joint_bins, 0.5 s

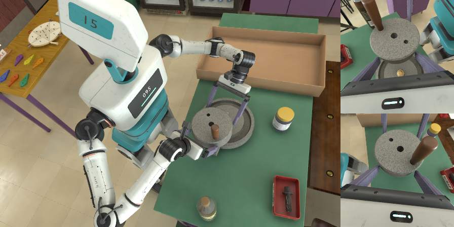R joints 71 42 -68 125 -94 69 -5, 376 2 177, 7 60 -80, 99 -11 0, 128. L joints 40 48 -24 113 -81 97 -44, 392 153 178, -8 -62 -78, -99 11 2, 128. Torso joints 398. Base. Camera 621 -327 1083, -41 35 -84, 83 54 -18

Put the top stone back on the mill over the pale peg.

137 77 116 97 109 130 144 255 110 158 153 106 149 137 90 255 128 128 128 128
